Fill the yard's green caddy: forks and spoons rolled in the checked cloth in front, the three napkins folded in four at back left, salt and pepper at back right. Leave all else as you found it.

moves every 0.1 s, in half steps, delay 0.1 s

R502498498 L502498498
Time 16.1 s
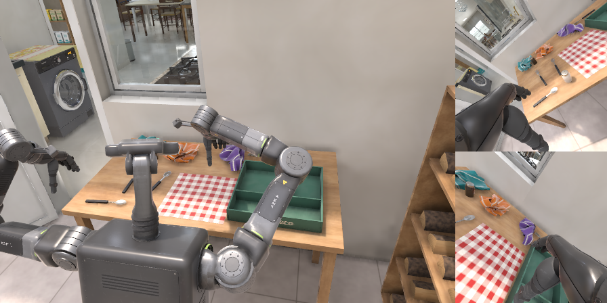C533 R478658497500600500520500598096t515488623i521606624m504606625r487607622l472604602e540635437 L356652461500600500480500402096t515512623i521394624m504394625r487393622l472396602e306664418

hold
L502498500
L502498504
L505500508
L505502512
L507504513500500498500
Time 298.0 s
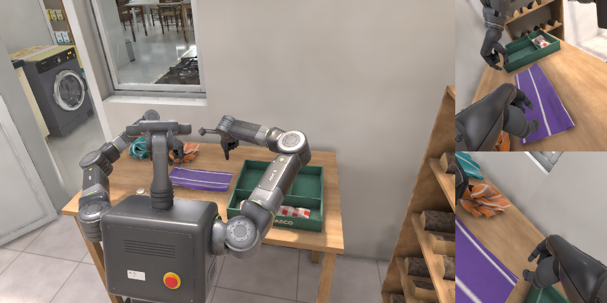C533 R488690544500600500503500600008t515530625i515563625m506544574r490540566l478539560e546637464 L429696541495597475401499517011t515472624i515434626m506457574r490460566l478461559e362668502

R493496464 L493498462 B516500500
R493500462 L493500462 B516500500
R495498466 L493498466 B516500500
R495498466 L493496468 B515500500
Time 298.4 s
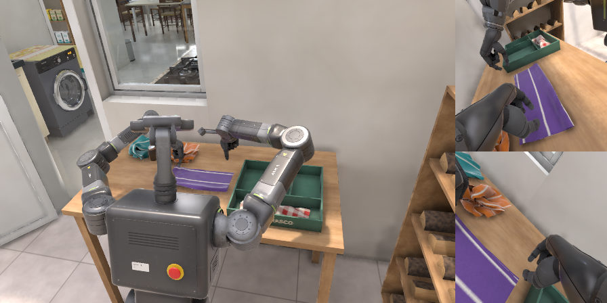C533 R488690544500600500503500600008t515530625i515563625m506544574r490540566l478539560e549635468 L429696540495597475401499517011t515472624i515434626m506457574r490460566l478461559e357669506

R493498470 L493496468 B514500500
R494498472 L495498470 B512500500
R496496476 L496498474 B510500500
R498498478 L498498480 B508500500
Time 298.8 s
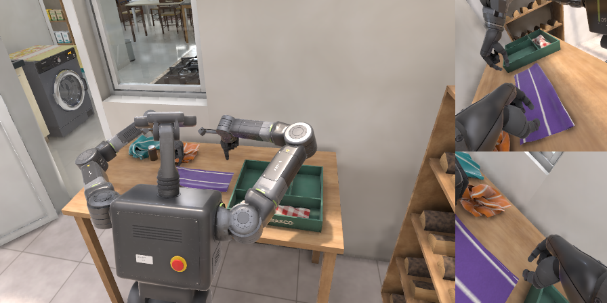C533 R488690544500600500503500600008t515530625i515563625m506544574r490540566l478539560e552634472 L429696541495597475401499517011t515472624i515434626m506457574r490460566l478461559e354670509

R499498484e500494496 L499496486 B506500500
R497498488 L499496490e496494498 B504500500
hold
L500496496
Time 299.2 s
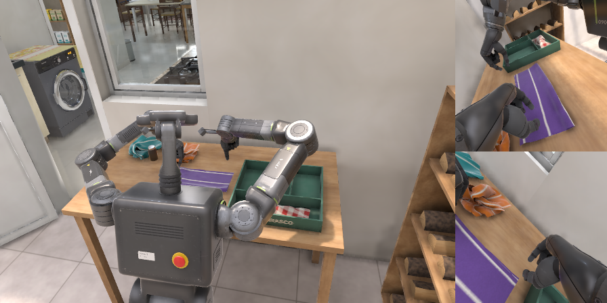C533 R488690544500600500503500600008t515530625i515563625m506544574r490540566l478539560e553633474 L429696541495597474401499517011t515472624i515434626m506457574r490460566l478461559e353670511

R502498496
hold
hold
hold
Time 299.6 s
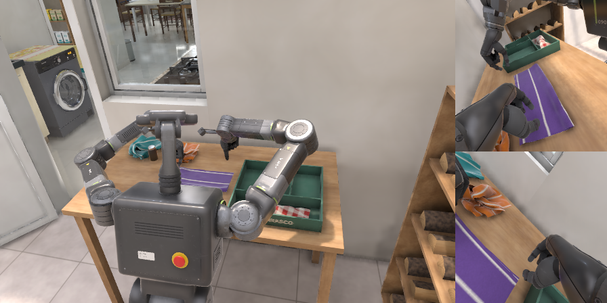C533 R488690544500600500503500600008t515530625i515563625m506544574r490540566l478539560e553632474 L429696540495597474401500517011t515472624i515434626m506457574r490460566l478461559e353669511

hold
R496498498500494500500t500495500i499505500 L503498494t500504500i500496500
R490498499500488500500t500492500i499508500 L505498490t500506500i500494500
R486500501500484500500i500507500 L509498485
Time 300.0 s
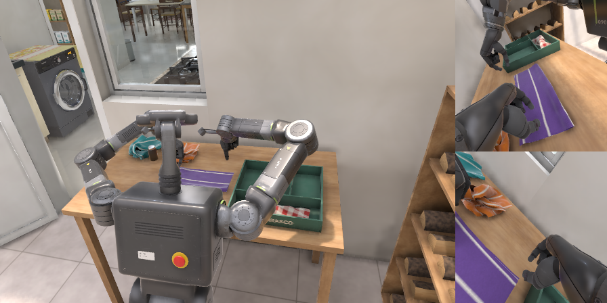C533 R488690544500600500501500600012t515528625i515566625m506544575r490540566l478539560e553632474 L430696540495597474401499517014t515473624i515433626m506456574r490460566l478461559e353669511

R484500501500480500500 L511496483502500500500
R480502502500476500500 L512498479
R478502502502474500500 L514498477
R474504502502472502500 L516500477
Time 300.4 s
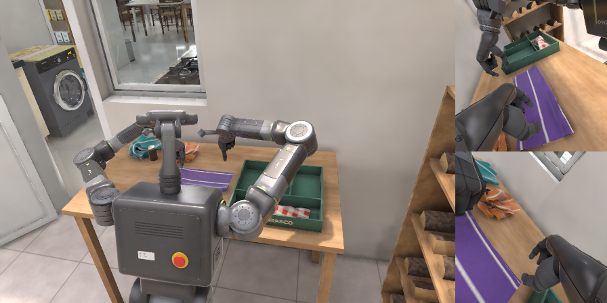C533 R484691545500600500485500599020t515522625i515571625m506544575r490540566l478539560e553635475 L432696536495597475401499517020t515477624i515429626m506456575r490460566l478461559e352670511

R474504502500470502500 L518500476502502500500
R472506502500466500500 L520502474
R472506502500464500500e495514512 L522502474
R470506503500464500500 L524504474502500498500
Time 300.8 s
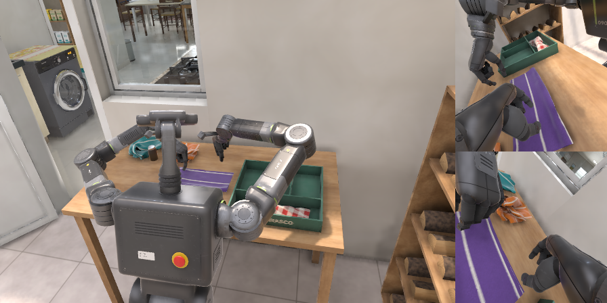C533 R478692545500600500463500593020t515522625i515571625m506544575r490540566l478539560e552638477 L435696532495597476402499518020t515477624i515429626m506456575r490460566l478461559e352670511

R470508501500464502500 L524506474
R468510501500462502500 L524508474
R468512501500460502500 L526508476502502500500
R468512499500460500500 L526510478
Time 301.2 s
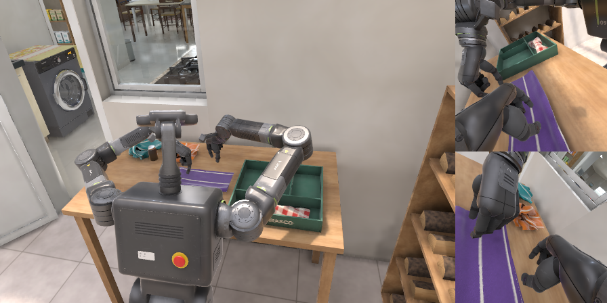C533 R472694546500600500441500581020t515522625i515571625m506544575r490540566l478539560e551642481 L440698528495597477402500518020t515477624i515429626m506456575r490460566l478461559e353671511

R470514499502460500500 L526510478e510500505
R470514497502462500500 L524510480
R472516496500462502500 L525510482502500498500
R474516496500462500500 L525512482
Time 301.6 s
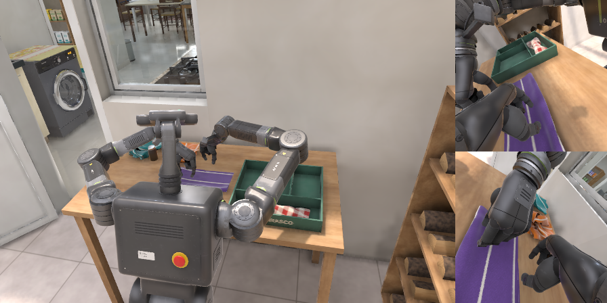C533 R467697546500600500425500566020t515522625i515571625m506544575r490540566l478539560e549647483 L444700525495597478402500519020t515477624i515429626m506456575r490460566l478461559e355671512

R474518496500464500500 L523514486502502500500
R475516494500466500500e478524520 L521512486
R477516494500468500500 L521512488502500500500
R482514496500470500500 L519510488
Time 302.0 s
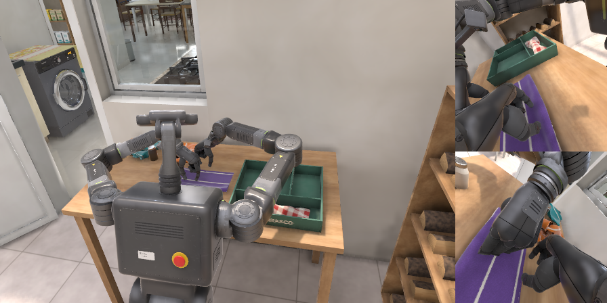C533 R461701545500600500410500543020t515522625i515571625m506544575r490540566l478539560e544653488 L449703522495598479402500520020t515477624i515429626m506456575r490460566l478461559e358673514

R483516493500472502500 L517508491
R485514493500474502500 L513508493502502500500
R488512495500478500500 L511506493
R488508495500482500500
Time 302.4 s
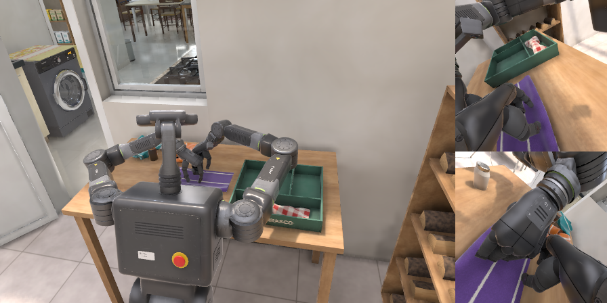C533 R459704545500600500404500529020t515522625i515571625m506544575r490540566l478539560e542658490 L452705521496598480402500520020t515477624i515429626m506456575r490460566l478461559e359674514

R492508495500484500500
R496504496
hold
R500498498
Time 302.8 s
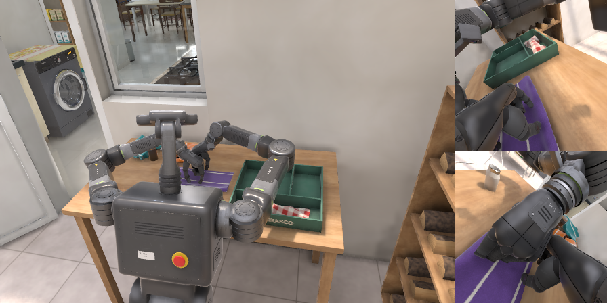C533 R457705544500600500402500520020t515522625i515571625m506544575r490540566l478539560e540660492 L452706521496598480402500520020t515477624i515429626m506456575r490460566l478461559e359674514

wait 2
R502502498 L500502498
R502506498 L500506498
R500512498 L502512498
R500514498 L502512498
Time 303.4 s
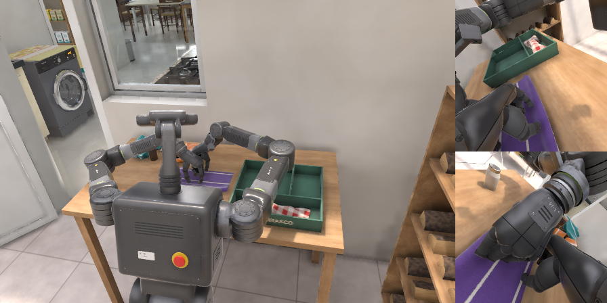C533 R457707544500600500402500520020t515522625i515571625m506544575r490540566l478539560e540661492 L452707521496598480402500520020t515477624i515429626m506456575r490460566l478461559e359675514

R500512498 L502512498
R502508498 L500508498
R502504498 L500504498
L500500498
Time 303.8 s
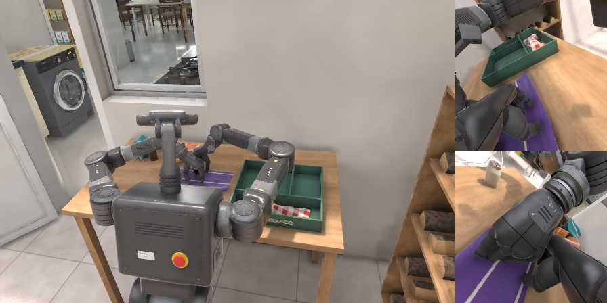C533 R457709544500600500402500520020t515523625i515571625m506544575r490540566l478539560e540662492 L452709521496598480402500520020t515477624i515429626m506456575r490460566l478461559e359676514

hold
Rt501504500i500499500 Lt500496499i500504499
Rt501510498i501493499m500500498r500500499l501500498 Lt501491498i501509498m500500498r500500499l501500499
Rt501516496i501487497m500500497r500500497l501500497 Lt501486497i501513497m500500497r500500497l501500497
Rt501515496i501487497m500500497 Lt501487497i501512497m500500497
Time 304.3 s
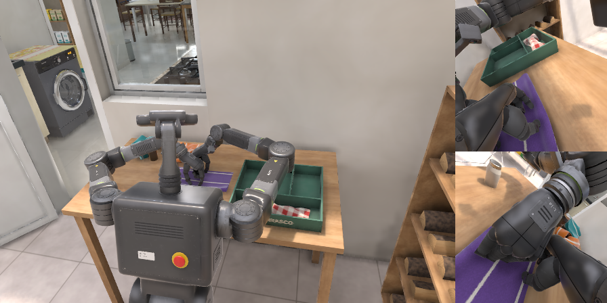C533 R457709544500600500402500520008t515531623i516565624m506544573r490540565l479539558e540663492 L452709521496598480402500520008t516469623i516437624m506456573r490460564l479461558e359676514

Rt501514496i501487496m500500497r500500497l501500497 Lt501487497i502512497m500500497r500500497
Rt501508498i501492498m500500497r500500497 Li501508498m500500497r500500497l501499498
Rt501508498i501492498m500500497l501501497 Lt500492498i501508498m500500497l501499498
Rt500506499i501494499m500500497r500500497 Lt500496499i500504499m500500497r500500497l500499498
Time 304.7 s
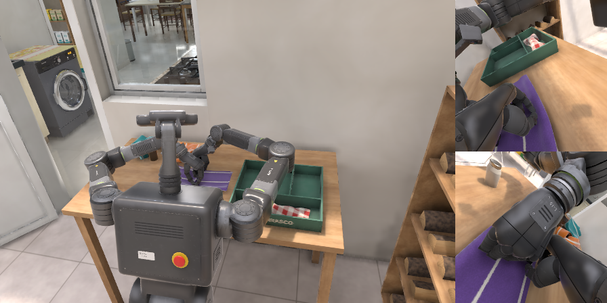C533 R457709544500600500402500520000t516541621i517556622m506544569r490540561l479539555e540663492 L452709521496598480402500520000t516459620i517447622m506456569r490460561l479460555e359676514

Rt501508497i502491497m500500497l500500498 Lt500494498i500506498m500500497r500499497l500500498
Rt500507498i501492498m500500497r500501497l500500498 Lt500496499i500504499m500500497l500500498
Rt500509497i501490496m500500497 Lt501492498i501508498m500500497r500499498l500499498
Rm500500497l500501499 Lm500500497r500499498l500499498
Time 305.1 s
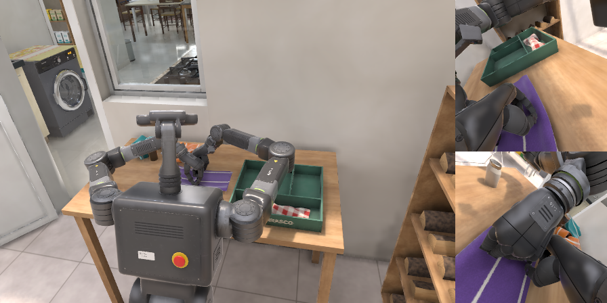C533 R457709544500600500402500520000t516541621i516555623m507544565r491541558l479540552e540663492 L452709521496598480402500520000t516458621i517447622m507456565r490459558l478459553e359676514

Rt501512496i502488496m500501498r499501499l500501499 Lt501490497i502510496m500499498
Rm500501498r499501499 Lt501489496i502511495r500499499
Rl500501499 Lm500499499r500499499
Rt501513495i502487494r500501499 Lt501489496
Rt501514495i502486494l500501499
Rr500502499
Lt501488496
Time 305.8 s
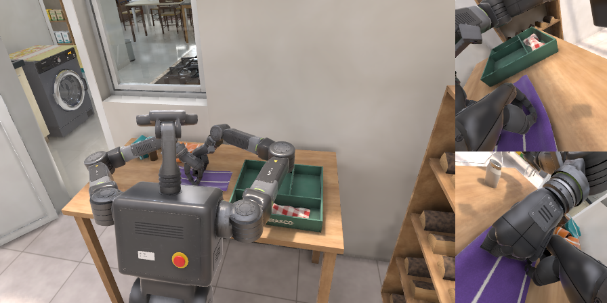C533 R457709544500600500402500520000t516542622i516556624m507545562r490543556l478542551e540663492 L452709521496598480402500520000t516457622i517448623m507455563r490458556l478459551e359676514

Li502512495
hold
hold
Li502513495
Lt502488495
Lt502487495
Li503514494
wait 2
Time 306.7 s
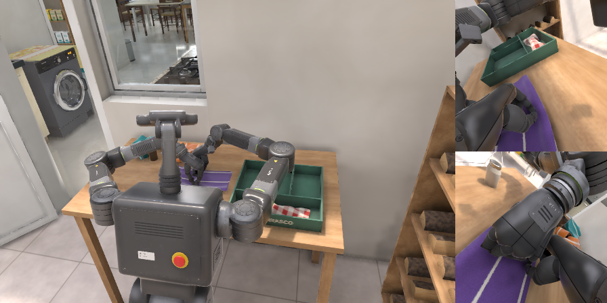C533 R457709544500600500402500520000t516542622i516556624m507545562r490543556l478542551e540663492 L452709521496598480402500520000t516457622i518448624m507455563r490458556l478459551e359676514

Lt501486494
hold
R500496498 L500492498
R500494498 L500486498
R500492498 L502480498
R500488498i503485494 L502482498t501487495
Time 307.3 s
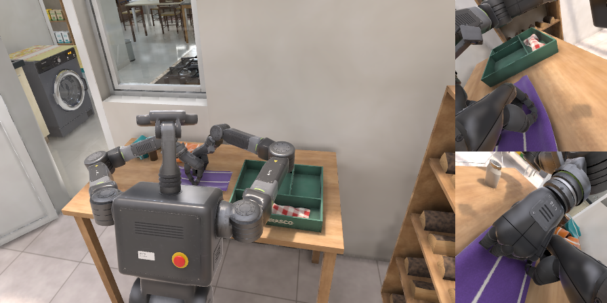C533 R457709544500600500402500520000t516542622i516556624m507545562r490543556l478542551e540662492 L452708521496598480402500520000t516457622i520448624m507455563r490458556l478459551e359675514

R500486498 L502486498t500497498i498506497m500501503r500501502l500500501
R500486498 L500492498t499513502i497490501m500502507r500501504l501502506
R502486498 L500494498t499522502i497479502m500500508r500502508l501502505
R502486498e498488500 L500492498t499521502i497479502m499499507l500501503
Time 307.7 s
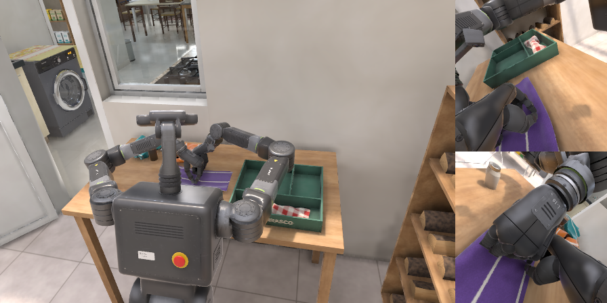C533 R457707544500600500402500520000t516542622i517556624m507545562r490543556l478542551e540661492 L452706521496598480402500520000t516463623i518444624m507457567r490459559l479460554e359675514

R502484498 L502492498m499500505l500500502
R500486498 L502490498r500500502e502490502
R500488498 L502492498r500500502l500500502
R500488498 L500492500l500500502
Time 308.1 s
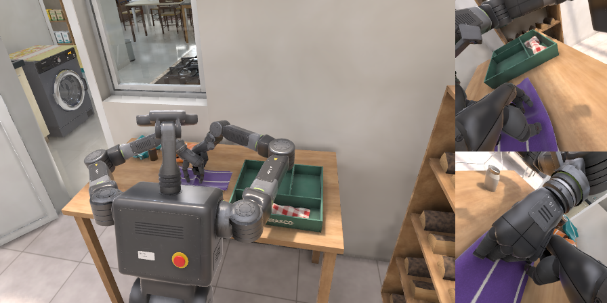C533 R457705544500600500402500520000t516542622i517556624m507545562r490543556l478542551e540659491 L452705521496598480402500520023t515480625i515426626m506456573r490460564l479460557e360674514

R502490498 L500494498
R502492498t501514494 L500494498
hold
hold
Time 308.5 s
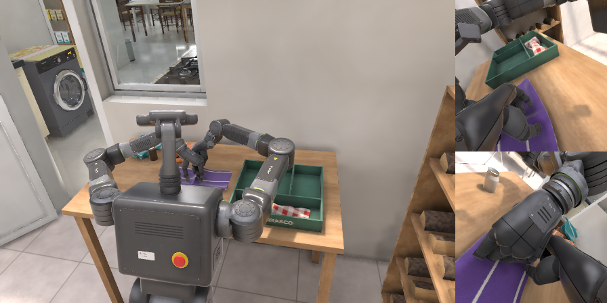C533 R457703544500600500402500520000t516541623i517555624m507545562r490543556l478542551e540659491 L452704521496598480402500520024t515481625i515426626m506457574r490460566l478460559e359673514

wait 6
R500508496 L500494498
R500518496 L498492498
R500526498 L496490500
R502524500t501514495 L496492500
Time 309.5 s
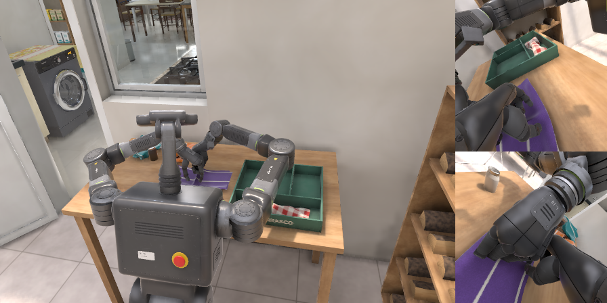C533 R457705544500600500402500520000t516542622i517555624m507545562r490543556l478542551e540660491 L452703521496598480402500520024t515481625i515426626m506457574r490460566l478460559e359672514

R502516498t500506498i500493497m500500502r500499502l500499501
Rt499492501i498506500m500499507r500498506l501499503
Rt499482502i498514501m500500507r500496507l501498507
Rt500480502i499516502m500499509r500498507l500499505
